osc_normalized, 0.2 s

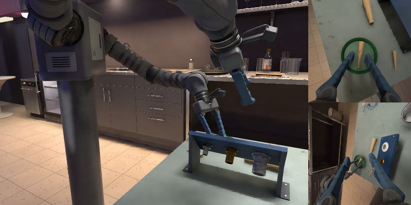R 595 -330 254, 49 41 -77, -15 -83 -54, 64. L 588 -129 24, 27 -46 -85, -86 -51 0, 36. Camera 343 -925 360, -1 97 -22, 100 0 -2

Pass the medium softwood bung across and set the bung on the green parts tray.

[0.000, 0.000, 0.000, 0.000, 0.000, 0.000, -0.03, -0.019, 0.032, 0.176, 0.000, 0.000, 0.000, -0.03]
